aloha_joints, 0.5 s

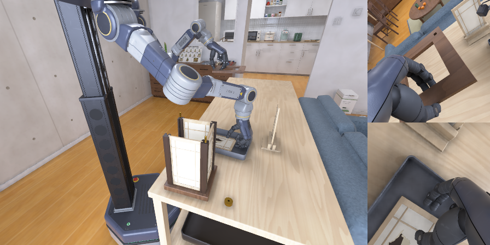R joints 38 57 -92 55 61 -69 59, 515 -224 35, -47 33 -82, 67 -47 -57, 42, tips 15 18 124, 23 75 125, 6 75 125, -10 40 66, -21 39 59. L joints 27 46 -49 104 34 -91 12, 517 89 302, 3 -1 -100, -89 45 -3, 24, tips 15 -26 124, 24 -65 125, 7 -65 125, -10 -43 56, -22 -41 51. Torso joints 706. Base. Camera 222 -891 512, 8 88 -47, 99 -11 -3
[0.478, 0.796, -0.848, 1.818, 0.597, -1.588, 0.202, 0.25, 0.015, -0.026, 0.124, 0.024, -0.065, 0.125, 0.007, -0.065, 0.125, -0.010, -0.043, 0.056, -0.022, -0.041, 0.051, 0.660, 0.993, -1.603, 0.969, 1.060, -1.208, 1.028, 0.44, 0.015, 0.018, 0.124, 0.023, 0.075, 0.125, 0.006, 0.075, 0.125, -0.010, 0.040, 0.066, -0.021, 0.039, 0.059, 0.706, 0.000, 0.000, 0.000]

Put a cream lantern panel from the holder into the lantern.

[0.479, 0.794, -0.849, 1.819, 0.596, -1.586, 0.202, 0.10, 0.018, -0.051, 0.116, 0.022, -0.055, 0.122, 0.006, -0.050, 0.119, -0.010, -0.042, 0.056, -0.022, -0.041, 0.050, 0.754, 1.155, -1.564, 1.229, 1.078, -1.340, 1.135, 0.32, 0.015, 0.023, 0.124, 0.023, 0.071, 0.125, 0.006, 0.070, 0.125, -0.010, 0.040, 0.066, -0.021, 0.039, 0.060, 0.706, 0.000, 0.000, 0.000]
